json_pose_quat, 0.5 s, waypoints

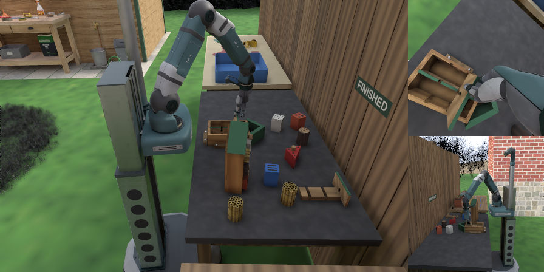R 404 206 946, -21 -57 -79, 25 75 -61, 0, tips 41 54 117, 21 48 122, 4 48 120. Base. Camera 141 -942 1599, 6 83 -55, 100 -9 -3
{"arm": {"position": [0.404, 0.206, 0.946], "rotation": [0.058, -0.156, -0.934, 0.317], "gripper": 0.000, "thumb": [0.041, 0.054, 0.117], "index": [0.021, 0.048, 0.122], "middle": [0.004, 0.048, 0.120]}, "base": [0.000, 0.000, 0.000]}

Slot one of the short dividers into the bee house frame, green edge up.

{"arm": {"position": [0.400, 0.207, 0.936], "rotation": [0.057, -0.152, -0.934, 0.318], "thumb": [0.029, 0.058, 0.117], "index": [0.021, 0.043, 0.119], "middle": [0.005, 0.048, 0.120]}}
